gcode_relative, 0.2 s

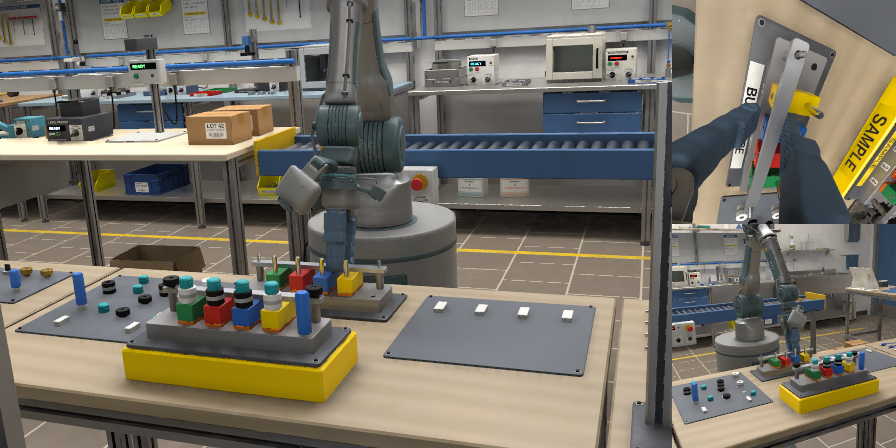R 433 -19 68, 26 -4 -97, 95 -16 26, 31. Base. Camera 1765 272 496, -95 -20 -25, -19 98 -6

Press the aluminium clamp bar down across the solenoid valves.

G91 G1 X0.1 Y0.1 Z0.8
